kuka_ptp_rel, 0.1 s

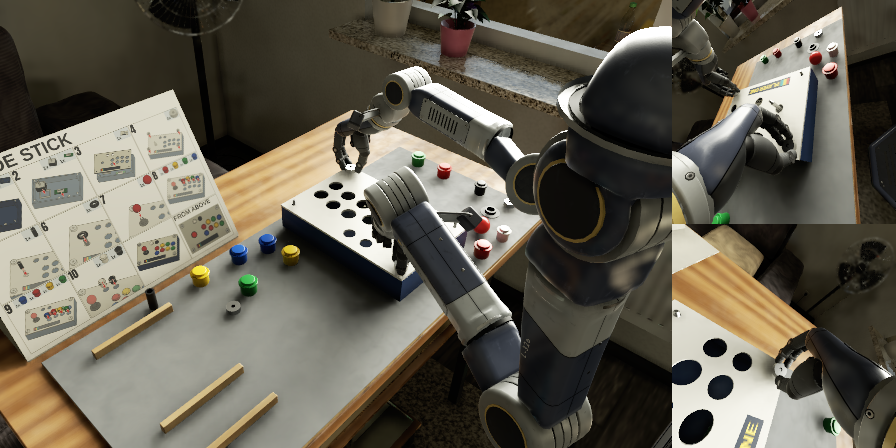R joints -30 42 41 61 -24 -59 -4, 620 -132 79, 0 0 -100, 100 -4 0, 15, tips 11 32 124, 24 62 126, 7 63 125, -10 40 62, -21 39 56. L joints -22 1 6 107 24 -81 -39, 359 35 79, 0 0 -100, -55 84 0, 15, tips 18 -31 124, 24 -62 125, 6 -61 124, -10 -40 62, -21 -39 56. Torso joints 684. Base. Camera -35 630 715, 53 -58 -62, -73 -68 2

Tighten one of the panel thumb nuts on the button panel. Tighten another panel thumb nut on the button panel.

R: PTP_REL {A1 -1.20, A2 1.36, A3 0.10, A4 -2.28, A5 -8.32, A6 -1.52, A7 13.70}
R: GRIP(0.1)
R: SET_thumb({thumb_x 1.4, thumb_y 2.1, thumb_z -0.6})
R: SET_middle({middle_x -0.6, middle_y -2.1, middle_z -0.4})
R: SET_ring({ring_x 0.1, ring_y 0.0, ring_z -1.8})
R: SET_little({little_x -0.6, little_y -1.0, little_z -0.8})
L: PTP_REL {A1 1.03, A2 3.18, A3 0.42, A4 -3.31, A5 2.96, A6 -5.33, A7 -8.94}
L: GRIP(0.1)
L: SET_thumb({thumb_x -0.9, thumb_y 0.9, thumb_z 0.1})
L: SET_ring({ring_x 0.1, ring_y -0.1, ring_z -1.0})
